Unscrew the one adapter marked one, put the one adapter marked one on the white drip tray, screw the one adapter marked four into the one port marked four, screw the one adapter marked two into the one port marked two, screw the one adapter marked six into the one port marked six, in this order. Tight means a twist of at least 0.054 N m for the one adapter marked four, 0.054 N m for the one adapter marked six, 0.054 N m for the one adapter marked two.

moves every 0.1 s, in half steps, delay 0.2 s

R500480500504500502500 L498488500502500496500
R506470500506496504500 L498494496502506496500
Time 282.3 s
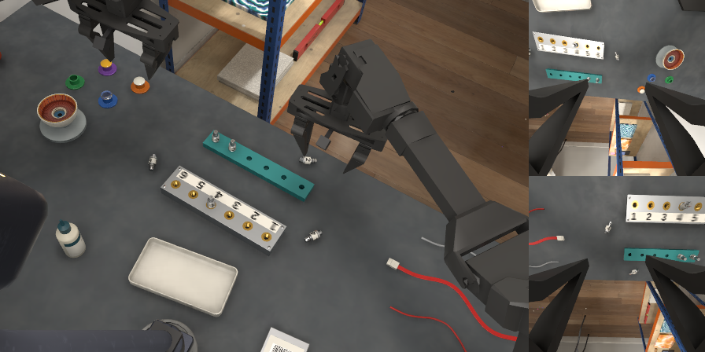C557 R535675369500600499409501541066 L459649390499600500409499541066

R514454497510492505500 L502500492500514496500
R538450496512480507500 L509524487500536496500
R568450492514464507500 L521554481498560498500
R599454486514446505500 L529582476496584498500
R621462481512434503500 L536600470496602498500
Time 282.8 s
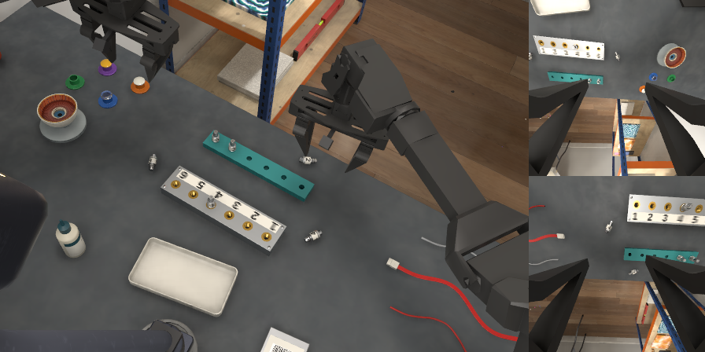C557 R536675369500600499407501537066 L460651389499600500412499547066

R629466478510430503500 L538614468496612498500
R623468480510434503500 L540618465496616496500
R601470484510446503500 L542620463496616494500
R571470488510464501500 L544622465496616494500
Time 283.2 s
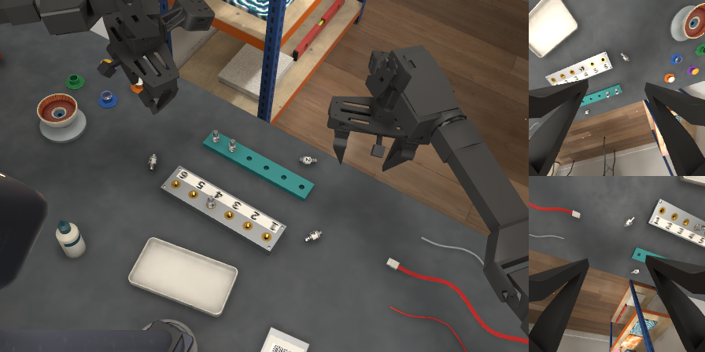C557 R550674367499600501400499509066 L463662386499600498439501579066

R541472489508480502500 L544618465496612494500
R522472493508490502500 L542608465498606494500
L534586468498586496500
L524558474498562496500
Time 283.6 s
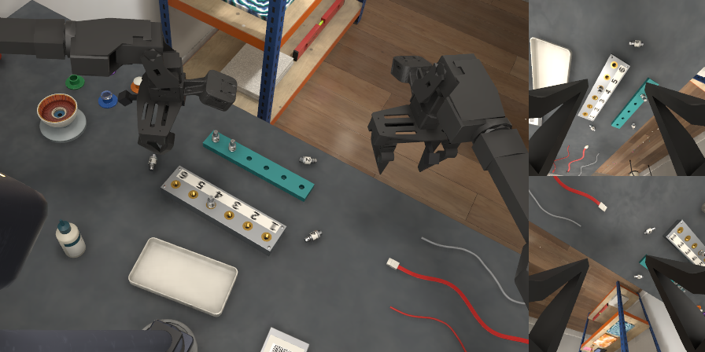C557 R565673366499600501402499479066 L471683381500600496507504600066

L513534483498536498500
hold
hold
hold
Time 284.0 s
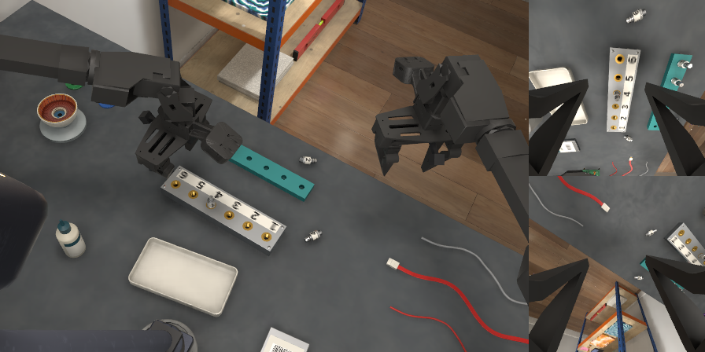C557 R566673365499600501403499477066 L475694377499600495544504590066

L502500496500502498500
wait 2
L502498498
L502498498500502498468
L506496498500506498500
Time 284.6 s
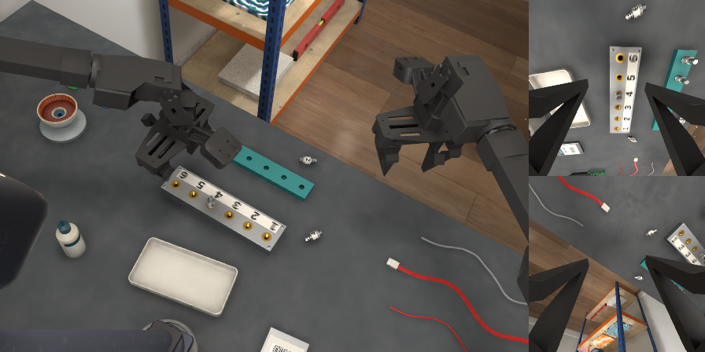C557 R566673365499600501403499477066 L475695377499600495548505588066

L514496497500512496500
L522498495500532494500
L531500490500554492500
L537504486499578490500
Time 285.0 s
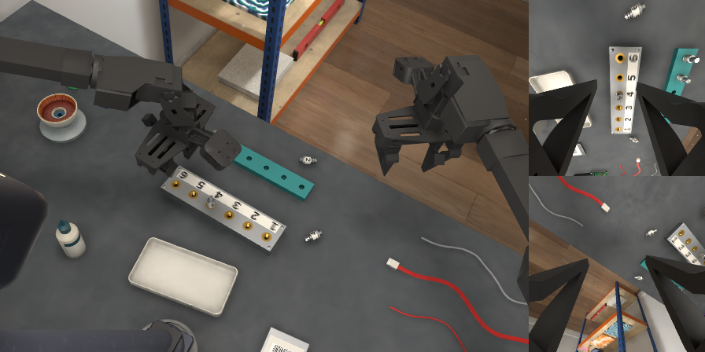C557 R566673365499600501403499477066 L475696377499600495551505586041

L541508481501596490500
L543510479501608490500
L545512477501612490500
L547512479499614490500
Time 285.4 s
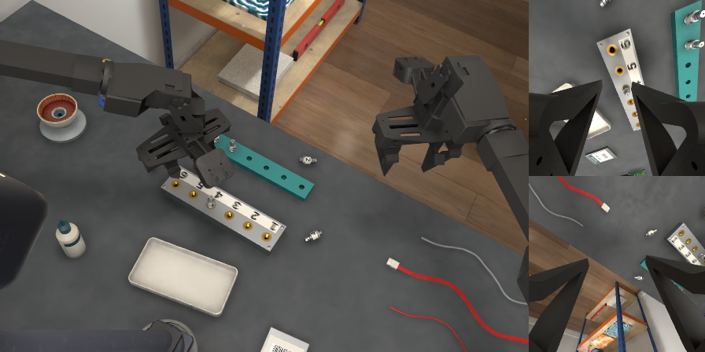C557 R566673365499600501403499477066 L479698375500600495582503557034

L547512481499612490497
L545516485499606490500
L543520485499594490500
L533532488500572492500
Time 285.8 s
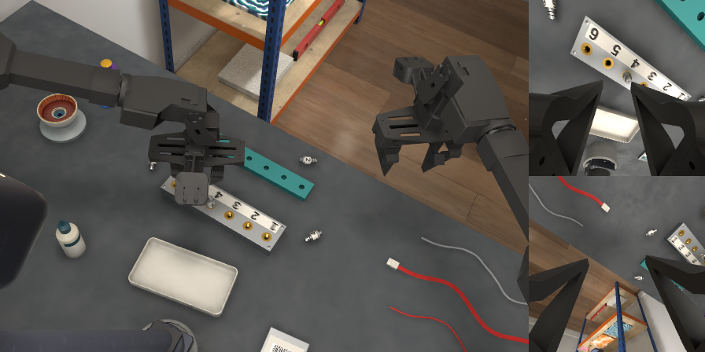C557 R566673365499600501403499477066 L485701372499600495600501498031

L521544489500546494500
L513550491500524496500
L508552494
L504544496500504500500
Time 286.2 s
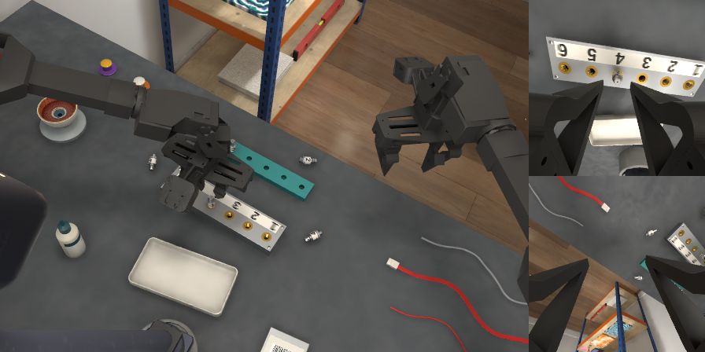C557 R566673365499600501403499477066 L489707371500600494592498461031

L502530498
L502516498
hold
L500502498
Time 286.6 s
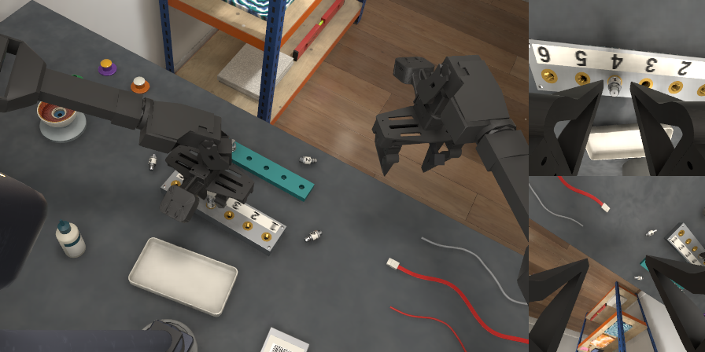C557 R566673365499600501403499477066 L489714370499600494591498459031

hold
hold
hold
L502496498500500498492
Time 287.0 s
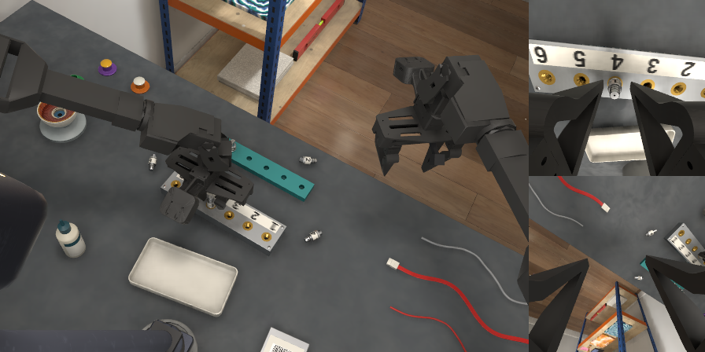C557 R566673365499600501403499477066 L489715370499600494591498459031

L502496502
L502496504498498498500
L500496506
L498496506498496498500
hold
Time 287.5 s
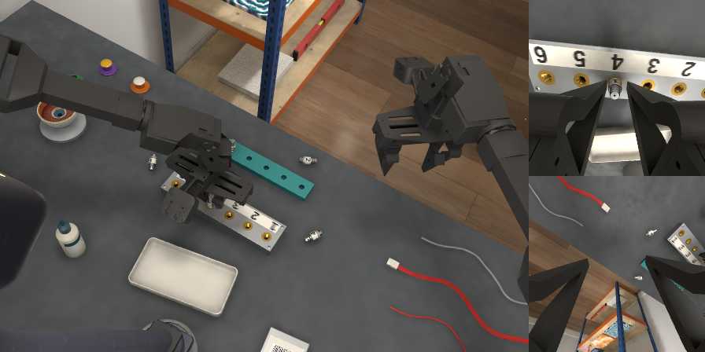C557 R566673365499600501403499477066 L489715370499600494591498459023

hold
L502494502500498498500
hold
L502492502500498498486
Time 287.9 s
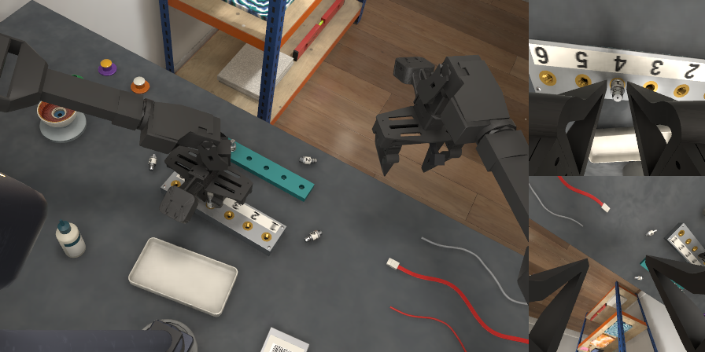C557 R566673365499600501403499477066 L489716371499600494592498460023

hold
hold
hold
L502492504500492500500
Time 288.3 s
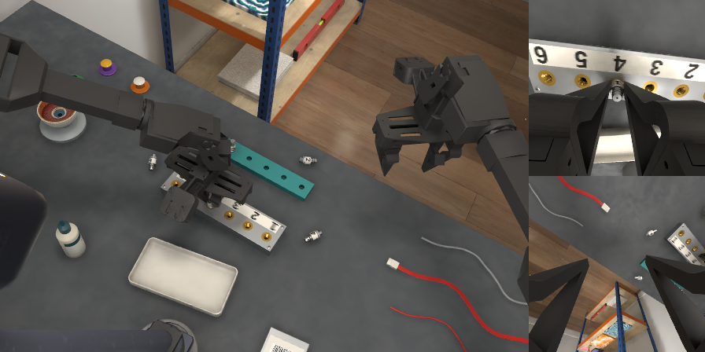C557 R566673365499600501403499477066 L489716371499600493592498460015

L502490504500452502500
L502488504500406504500
L502486504500370508500
L504484504502356508500
L502484504503352510500
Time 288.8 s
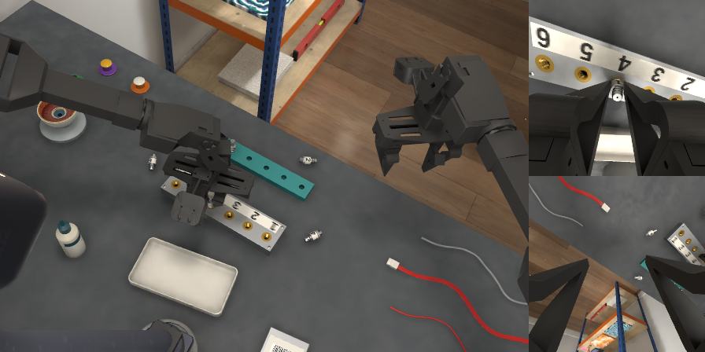C557 R566673365499600501403499477066 L489716371499600493599500488015

L502482504503352510500
L502480504503352510500
L500478504502352508500
L500478502500352508500
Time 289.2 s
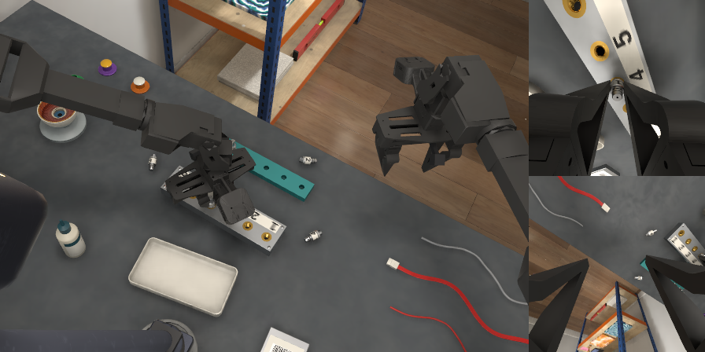C557 R566673365499600501403499477066 L489716371499600494576505565015

L498478502500352508500
L500478500500352508500
L500478500500350508500
L500478498500350508500
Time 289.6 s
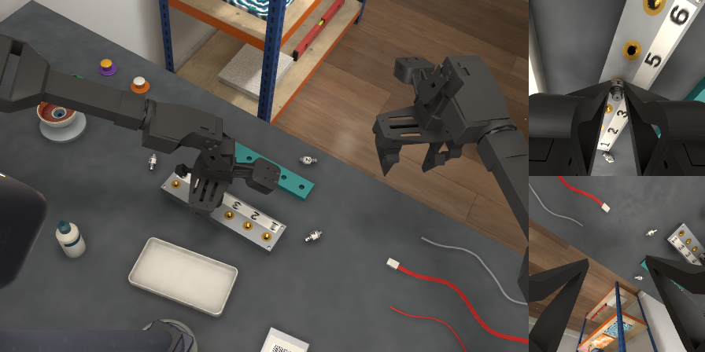C557 R566673365499600501403499477066 L490716371499600494503506600015

L500478498500352508500
L500478498500352508500
L500478496500352508500
L500478496500352508500
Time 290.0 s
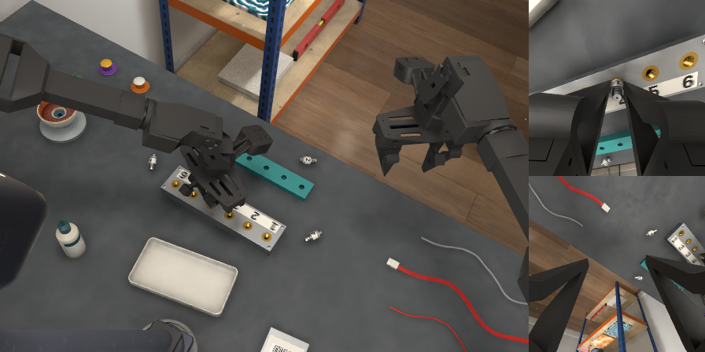C557 R566673365499600501403499477066 L489716372499600494427503569015

L500478496500352508500
L502478496500352508500
L502478496500352506500
L502478496500352506500
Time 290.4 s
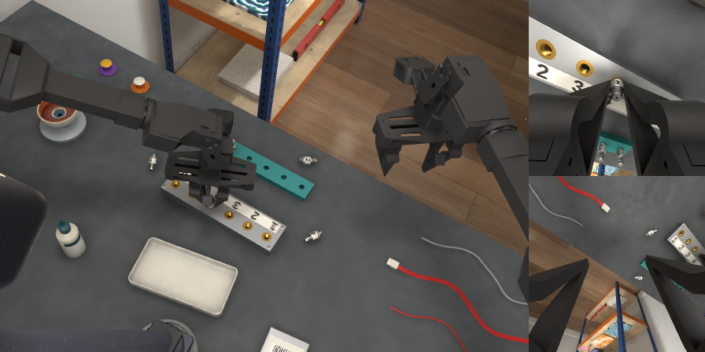C557 R566673365499600501403499477066 L489716372498600494400498493015

L504476496500352506500
L504476498500350506500
L506478498500358504500
L506478498500398502500
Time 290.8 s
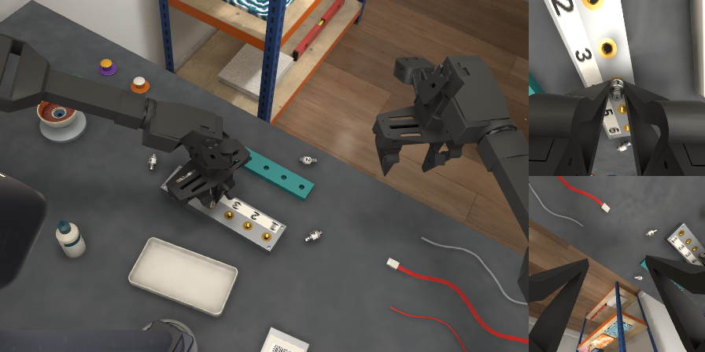C557 R566673365499600501403499477066 L489715372497600494438493421015

L506478500500442498500
hold
hold
L506478500500542492511
